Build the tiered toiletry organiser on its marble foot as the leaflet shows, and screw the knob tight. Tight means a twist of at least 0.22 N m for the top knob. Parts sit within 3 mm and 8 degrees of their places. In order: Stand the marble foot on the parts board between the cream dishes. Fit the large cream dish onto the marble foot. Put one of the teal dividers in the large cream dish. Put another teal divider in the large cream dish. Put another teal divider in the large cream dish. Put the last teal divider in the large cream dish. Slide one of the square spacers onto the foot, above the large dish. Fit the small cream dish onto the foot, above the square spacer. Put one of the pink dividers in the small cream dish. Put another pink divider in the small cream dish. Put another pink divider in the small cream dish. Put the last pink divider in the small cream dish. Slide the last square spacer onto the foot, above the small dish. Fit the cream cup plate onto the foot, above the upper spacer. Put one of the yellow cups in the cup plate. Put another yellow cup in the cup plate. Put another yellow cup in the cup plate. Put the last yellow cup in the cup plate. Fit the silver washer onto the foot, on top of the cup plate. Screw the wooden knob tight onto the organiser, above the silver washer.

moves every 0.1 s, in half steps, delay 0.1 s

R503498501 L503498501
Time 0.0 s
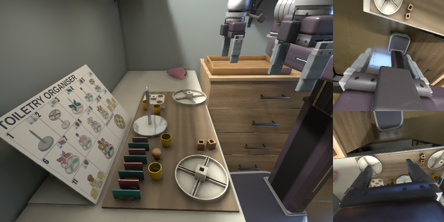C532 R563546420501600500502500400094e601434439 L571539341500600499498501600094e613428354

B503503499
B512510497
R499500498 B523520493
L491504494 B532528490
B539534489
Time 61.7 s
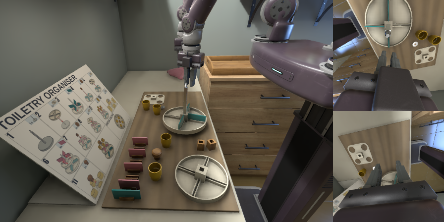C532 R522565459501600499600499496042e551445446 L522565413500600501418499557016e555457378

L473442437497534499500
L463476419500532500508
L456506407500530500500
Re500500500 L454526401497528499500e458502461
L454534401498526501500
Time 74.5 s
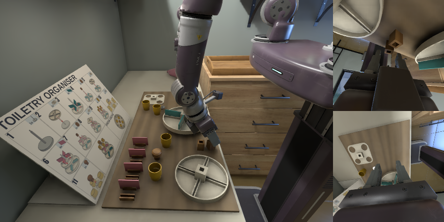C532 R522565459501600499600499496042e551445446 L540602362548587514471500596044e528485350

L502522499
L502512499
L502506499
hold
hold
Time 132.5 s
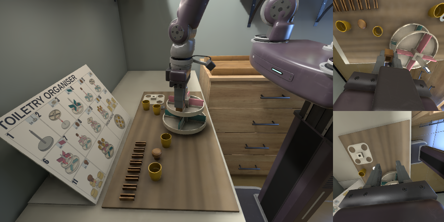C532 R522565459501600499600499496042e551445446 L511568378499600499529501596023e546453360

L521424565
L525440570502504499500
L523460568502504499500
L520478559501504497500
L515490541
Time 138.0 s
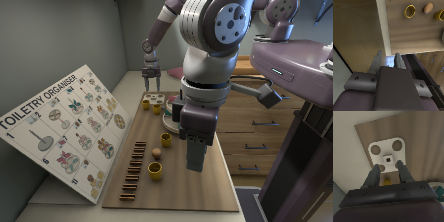C532 R481598460501600499600499495050e526489447 L515564304500600500535500594036e548446316

hold
L502498499500500500500
hold
hold
hold
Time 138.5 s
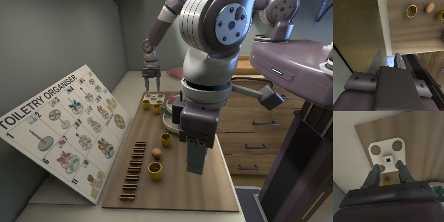C532 R481598460501600499600499495050e526489447 L515564304500600500535500594036e548446315

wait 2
R501498502 L502500503
hold
L503498501
R503498501
hold
R503500501
R503508501
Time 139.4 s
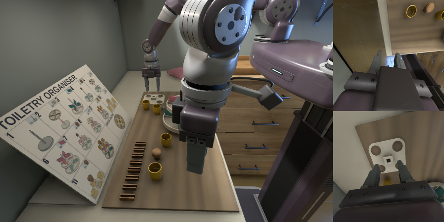C532 R481598461501600499600499495050e526489447 L515564304500600500535500594036e548446316

R503520501501500502500
R501532502
R501538502
R503536501
R503528501
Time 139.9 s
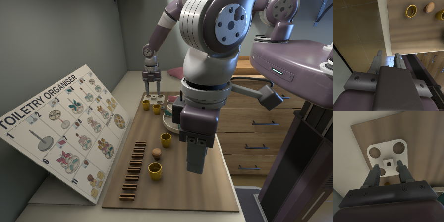C532 R481605461501600500600499495050e525497448 L515564304500600500535500594036e548446316

R503520501
R502510499
R502504499
hold
hold
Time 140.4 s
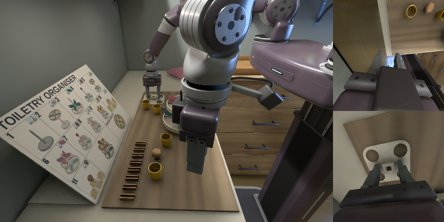C532 R481610461501600500600499495050e525500448 L515564304500600500535500594036e548446316

R503498501498500501460
R503498501500500500460
R502496499500500500460
hold
hold
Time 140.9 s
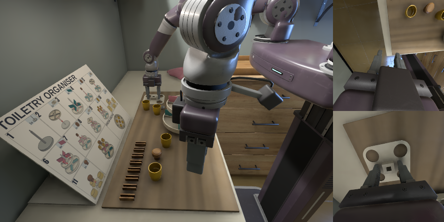C532 R481610461501600499600499495050e525500448 L515564304500600500535500594036e548446316

hold
R503500501500500500471
hold
hold
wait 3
R503482501
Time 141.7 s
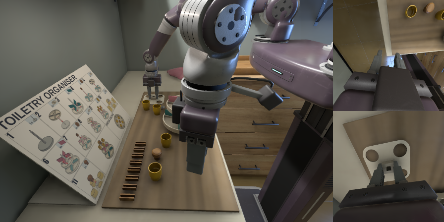C532 R481610461501600499600499495029e525500448 L515564304500600500535500594036e548446316

R505460497
R512430485500504500500
R519410471500508500500
R527398461500510500500
R531398456499510498500
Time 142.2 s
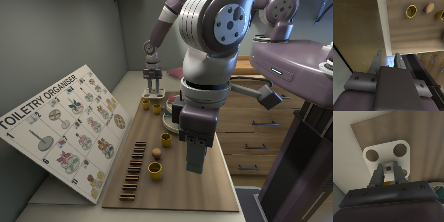C532 R484594457500600500600500491029e528479444 L515564304500600500535500594036e548446316

R531400453499508498500
R533402452501508497500
R537406447499510496500
R540414438498510497500
R548430428499510498500
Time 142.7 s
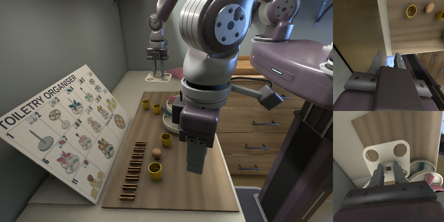C532 R492567443500600500598500482029e539454434 L515564304500600500535500594036e548446316

R554446419499510498500
R559466411499510498500
R562484404499510498500
R562494404499510498500
R559496408496508498500
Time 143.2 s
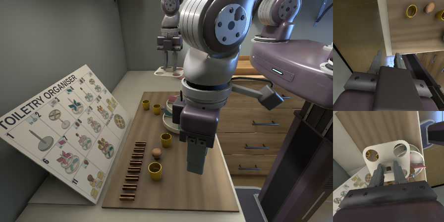C532 R507557420500600501596500472029e550443420 L515564304500600500535500594036e548446316

R554498419496508498500
R545498434497506499500
R532498455497504499500
R520500472499502498500
R508500487
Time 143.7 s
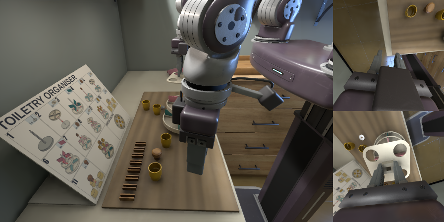C532 R519557402501600500594499466029e554440412 L515564304500600500535500594036e548446316

hold
R503498501
hold
hold
hold
R501508502
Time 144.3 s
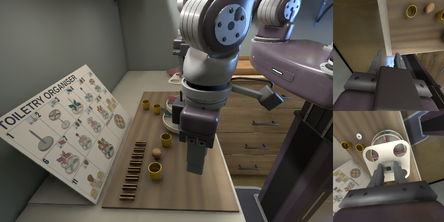C532 R519557401501600500594499466029e555440411 L515564304500600500535500594036e548446316

R501518502
R501520502
R501518502
R501522502
R504526502
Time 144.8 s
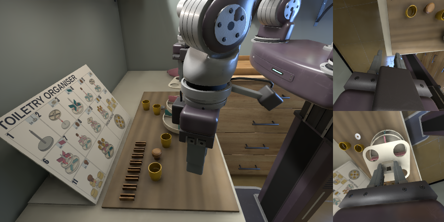C532 R519562401501600500594499466029e551444410 L515564304500600500535500594036e548446316

R504526502
R501524502
R501518502
R503510501
R503504501
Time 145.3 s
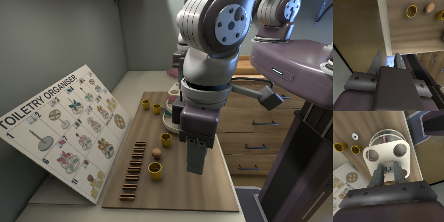C532 R519569401501600500594499466029e547448409 L515564304500600500535500594036e548446316

hold
hold
hold
R501500502500500500513
hold
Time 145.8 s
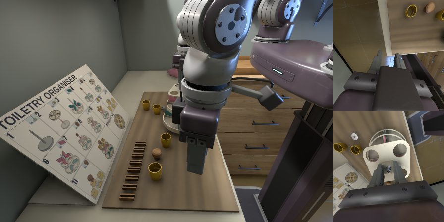C532 R519569401501600500594499466034e547448409 L515564304500600500535500594036e548446316

R504500502
hold
R503490501
R501474502
R494452506
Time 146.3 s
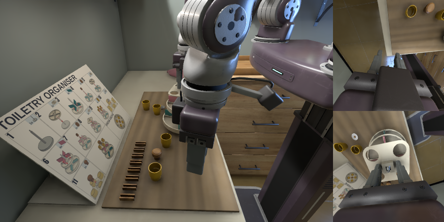C532 R519567401501600500594499466042e548446410 L515564304500600500535500594036e548446316

R484432515
R464442529500500500517
R440472547500498500500
R426510556
R425544554500498500500
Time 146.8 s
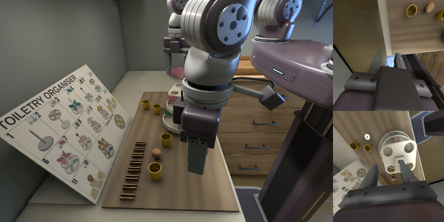C532 R506557410501600499594499467059e548445417 L515564304500600500535500594036e548446316

R429566549
R440578544501498502500
R450588537
R460594531
R470592524
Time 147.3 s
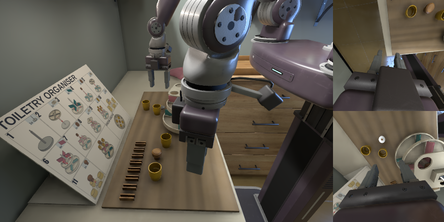C532 R490580421502600499595498468059e531466423 L515564304500600500535500594036e548446316

R483582514501498504500
R493562507
R499540503
R501522502
R503508501
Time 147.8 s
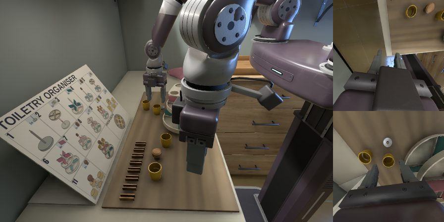C532 R488595423501600499595499469059e526479424 L515564304500600500535500594036e548446316

hold
hold
R501512502
R501526502
R503532501
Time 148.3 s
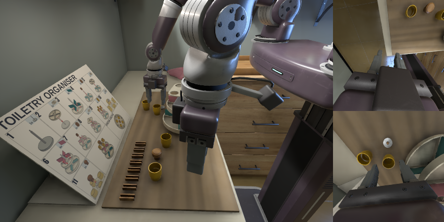C532 R487598423500600500595499469059e525482424 L515564304500600500535500594036e548446316

R503532501
R503524501
R503516501
hold
hold
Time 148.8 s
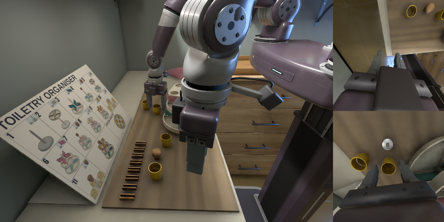C532 R488604423500600500595499469059e524487424 L515564304500600500535500594036e548446316

R500498500500498500460
R501498502500498500460
R501498502500500500460
R503498501500500500490
R503498501500500500490
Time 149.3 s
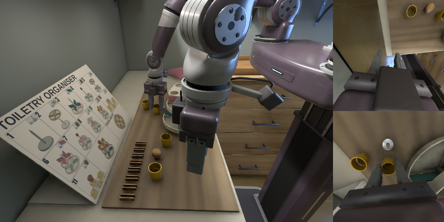C532 R488604423501600500595499470038e524487424 L515564304500600500535500594036e548446316

R503498501500500500490
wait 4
R501482502
R503464501
R512438497500496500500
R522416493500492500500
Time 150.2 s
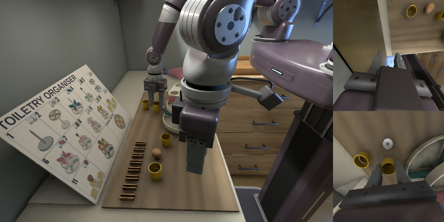C532 R488597423500600500596500471038e526480423 L515564304500600500535500594036e548446316

R528404489502490499500
R533400488501488497500
R536400489499488498500
R537400487499488498500
R541404485501488497500
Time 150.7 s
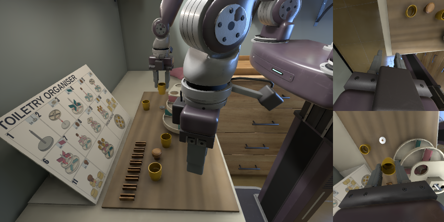C532 R497570419499600500598501481038e538456422 L515564304500600500535500594036e548446316

R547410484501488497500
R553432479501490497500
R557458477499492498500
R552494480499492498500
R545520485
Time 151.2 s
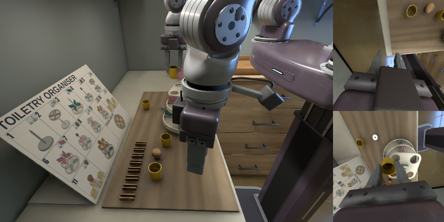C532 R510556414500600500600500491038e551442419 L515564304500600500535500594036e548446316

R528526491499498498500
R512522497499498498500
R504512499
hold
hold
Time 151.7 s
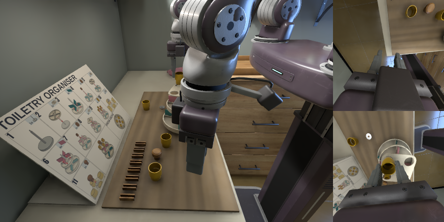C532 R513560412501600500600499492038e550444418 L515564304500600500535500594036e548446316

R501504502
R501510502
R501514502
R501516502
R503520501
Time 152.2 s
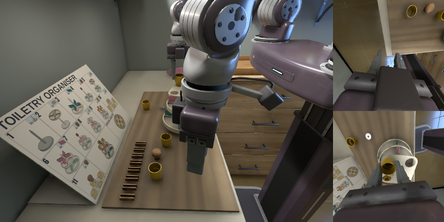C532 R513564412501600500600499492038e548446418 L515564304500600500535500594036e548446316

R503520501
R503516501
R503510501
hold
R501500502
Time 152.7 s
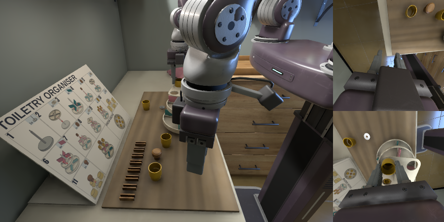C532 R513568412501600500600499492038e546448417 L515564304500600500535500594036e548446316

hold
hold
R503498501500500500513
hold
hold
hold
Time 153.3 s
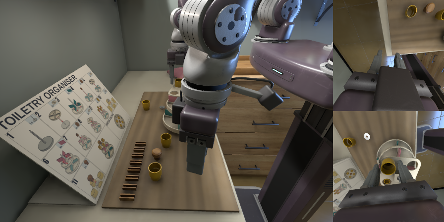C532 R513568412501600500600499492051e546448417 L515564304500600500535500594036e548446316

R501496502
R501484502
R502468499501498502500
R499454484501490502500
R493452464500482500500
R483470437499478498500
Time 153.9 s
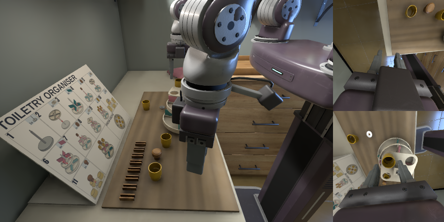C532 R512559408500600500600500499051e551443415 L515564304500600500535500594036e548446316

R473494415499478498508
R471514404500480500500
R471526404498480501500
R472534406498480501500
R475542411498480501500
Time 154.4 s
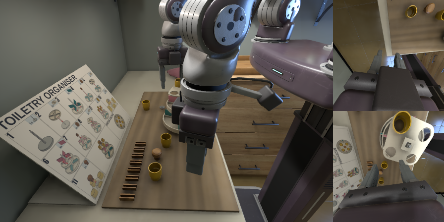C532 R504563383501600501598499519059e546453401 L515564304500600500535500594036e548446316

R479556421498478501500
R480572434498478501500
R485586455497478502500
R492592474497478502500
R498584489498484501500
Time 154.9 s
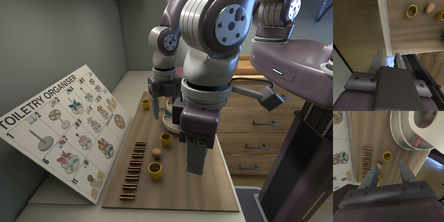C532 R499583367501600501592498539059e538473389 L515564304500600500535500594036e548446316

R502570499498488501500
R501548502497490502500
R502528503
R502512503
hold
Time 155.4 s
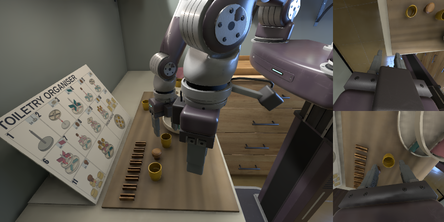C532 R499595367501600500589499546059e535482388 L515564304500600500535500594036e548446316

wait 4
R502498503
hold
hold
hold
R501512502
R502526503
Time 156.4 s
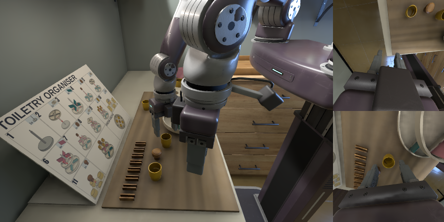C532 R498596367501600500589499545059e535483388 L515564304500600500535500594036e548446316

R502532503
R501532502
R503524501
R504514502
R501506502501498502500
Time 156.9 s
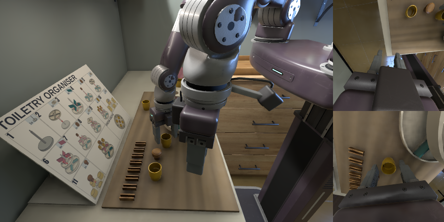C532 R499604367501600500589499545059e534490387 L515564304500600500535500594036e548446316

hold
R503498501500500500500
R504498502500500500460
R502498503500500500460
R501498502500500500460
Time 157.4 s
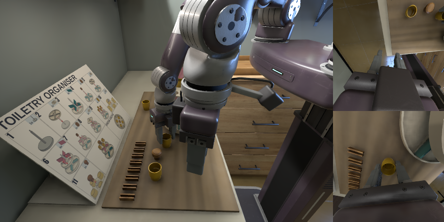C532 R499604367501600501589499546037e534490387 L515564304500600500535500594036e548446316

hold
hold
hold
R504482502
R504464502
R501436502
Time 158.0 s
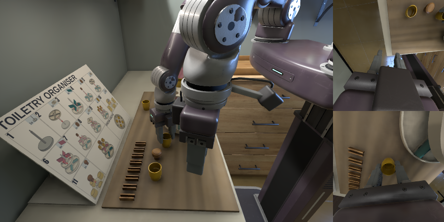C532 R499602367501600501589499546037e535487387 L515564304500600500535500594036e548446316

R502414503500502500500
R507402507
R515398512
R526402521501502497500
R536410534
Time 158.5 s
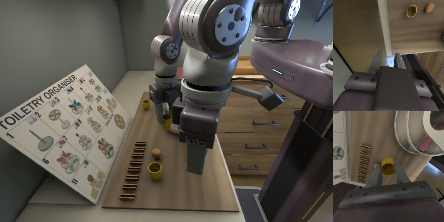C532 R500578369500600500589500545037e541465392 L515564304500600500535500594036e548446316

R550422546502502499500
R561436556
R568450560501502497500
R570460562
R561478556503502498500
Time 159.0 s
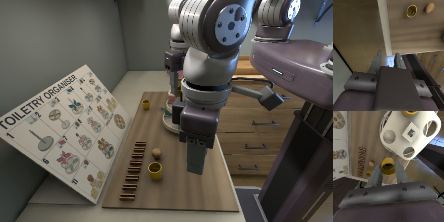C532 R515560382500600500590500544037e554445402 L515564304500600500535500594036e548446316

R549494545
R530506528
R516514513
R506510506
Re491496497 Le501500502
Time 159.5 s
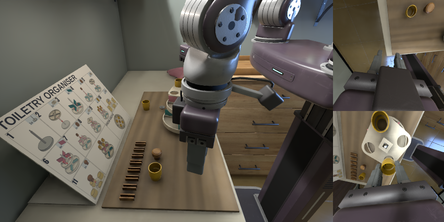C532 R524560390501600501590499543037e556443404 L515564304500600500535500594036e548446316

hold
hold
hold
hold
R501504502
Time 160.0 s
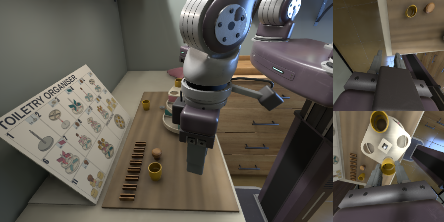C532 R524560390501600501590499543037e556442404 L515564304500600500535500594036e548446316

R503512501498500501500
R503514501
R502516503
R502520503
R501520502
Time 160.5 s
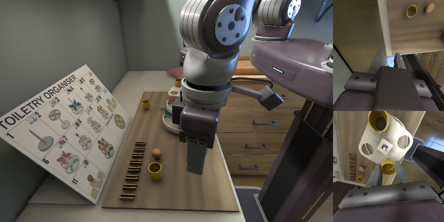C532 R524565390501600501590499543037e553445403 L515564304500600500535500594036e548446316

R501516502
R504510502
hold
R503500501
hold
hold
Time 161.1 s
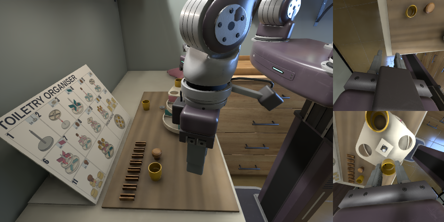C532 R524568390500600501590499543037e551447402 L515564304500600500535500594036e548446316

R501498502500500500514
hold
hold
hold
R504496502 L501500504500500500523
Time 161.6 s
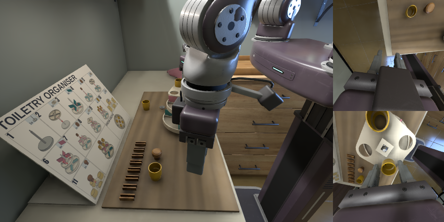C532 R524568390501600501590499543051e551447402 L515564304500600500535500594036e548446316

R504484502 L493508512
R502468506500502500500 L484516523
R502454521499510498500 L466532539500498500500
R500446540499516498500 L453546555
R497462569500520500500 L445554565499498503500
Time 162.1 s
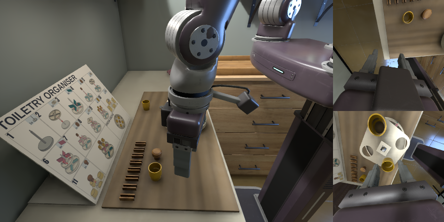C532 R524558394501600500593499537051e556440407 L507571312501600500534500594059e540453320

R497482593500522500500 L444556568499496503500
R496500603500520500500 L446560567
R497510605502518499500 L450562562501498502500
R499514604502518499500 L460558548
R499514604503518501500 L472550533501498502500
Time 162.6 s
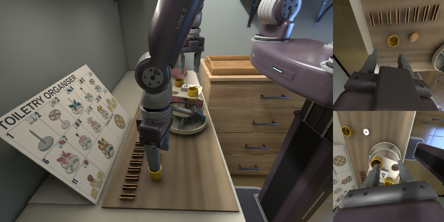C532 R523558421501600499598499519051e555439423 L493588328501600499531500595059e528471330

R499516604503518501500 L484536520
R499516604503518501500 L496524508
R499514601503518501500
R497514598503518501500 L500502500
R498512585503516501500
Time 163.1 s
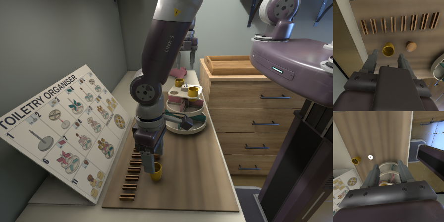C532 R522563448501600499600499502051e552443440 L490594331500600500531500595059e526477332

R499510568503512501500
R499506546503508501500
R501502528 L503498498
R502500513
hold
